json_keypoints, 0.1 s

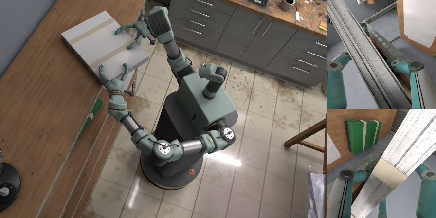R 282 -452 1227, 90 17 -40, 40 7 92, 87, tips 0 -22 142, 56 38 146, -55 37 146. L 407 -307 1226, -31 -91 -27, 8 26 -96, 85, tips 0 20 141, 54 -38 146, -56 -35 146. Camera 685 404 2428, -31 -32 -89, -88 45 15
{"right": {"points": [173.8, -473.0, 1275.2, 260.5, -455.8, 1177.9, 302.9, -448.4, 1276.3], "thumb": [0.0, -21.6, 141.5], "index": [55.6, 38.2, 145.5], "middle": [-55.1, 36.5, 146.4]}, "left": {"points": [444.1, -197.9, 1257.8, 411.2, -293.9, 1174.8, 403.1, -321.1, 1276.4], "thumb": [0.0, 19.6, 140.6], "index": [54.5, -37.8, 145.9], "middle": [-56.1, -35.3, 145.8]}}

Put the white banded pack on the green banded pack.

{"right": {"points": [174.6, -470.8, 1297.7, 264.8, -454.1, 1207.8, 300.5, -445.7, 1292.1], "thumb": [0.0, -1.5, 129.2], "index": [54.0, 25.7, 147.2], "middle": [-53.7, 29.5, 147.4]}, "left": {"points": [442.7, -193.8, 1281.3, 412.1, -291.7, 1204.3, 403.0, -315.4, 1291.4], "thumb": [0.0, 2.9, 130.4], "index": [54.3, -28.4, 147.0], "middle": [-53.5, -27.8, 146.7]}}
